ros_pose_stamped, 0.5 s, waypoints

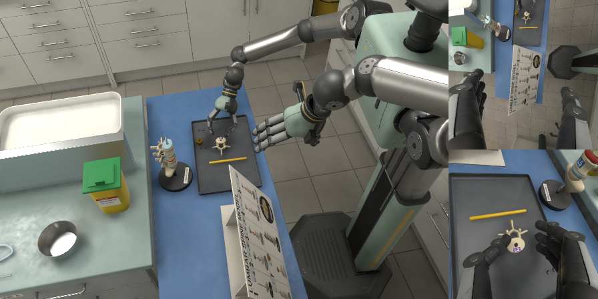R 542 -292 89, 35 60 -72, 94 -19 29, 41, tips 0 -30 145, 23 29 147, 0 28 146, -23 29 147. L 393 145 541, 25 -25 -93, -97 -4 -25, 126, tips 0 76 145, 23 -74 147, 0 -74 147, -23 -74 147. Base. Camera 572 718 1274, -3 -61 -79, -99 10 -4
right_pose: {position: {x: 0.5416, y: -0.2915, z: 0.0892}, orientation: {x: -0.684, y: -0.626, z: -0.358, w: 0.112}}
right_gripper: {position: 0.0408}
right_thumb: {thumb_x: 0.0000, thumb_y: -0.0302, thumb_z: 0.1452}
right_index: {index_x: 0.0230, index_y: 0.0288, index_z: 0.1466}
right_middle: {middle_x: 0.0000, middle_y: 0.0283, middle_z: 0.1463}
right_ring: {ring_x: -0.0230, ring_y: 0.0288, ring_z: 0.1467}
left_pose: {position: {x: 0.3935, y: 0.1452, z: 0.5413}, orientation: {x: 0.697, y: -0.693, z: 0.183, w: 0.001}}
left_gripper: {position: 0.1261}
left_thumb: {thumb_x: 0.0000, thumb_y: 0.0758, thumb_z: 0.1449}
left_index: {index_x: 0.0230, index_y: -0.0741, index_z: 0.1465}
left_middle: {middle_x: 0.0000, middle_y: -0.0741, middle_z: 0.1465}
left_ring: {ring_x: -0.0230, ring_y: -0.0741, ring_z: 0.1465}
base: {forward: 0.0000, left: 0.0000, turn_left: 0.000}

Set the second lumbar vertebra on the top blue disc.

right_pose: {position: {x: 0.5369, y: -0.2964, z: 0.0639}, orientation: {x: -0.674, y: -0.639, z: -0.353, w: 0.116}}
right_gripper: {position: 0.0403}
right_thumb: {thumb_x: 0.0000, thumb_y: -0.0299, thumb_z: 0.1451}
right_index: {index_x: 0.0230, index_y: 0.0286, index_z: 0.1466}
right_middle: {middle_x: 0.0000, middle_y: 0.0281, middle_z: 0.1463}
right_ring: {ring_x: -0.0230, ring_y: 0.0286, ring_z: 0.1467}
left_pose: {position: {x: 0.3935, y: 0.1453, z: 0.5413}, orientation: {x: 0.697, y: -0.693, z: 0.183, w: 0.002}}
base: {forward: 0.0001, left: 0.0001, turn_left: 0.000}
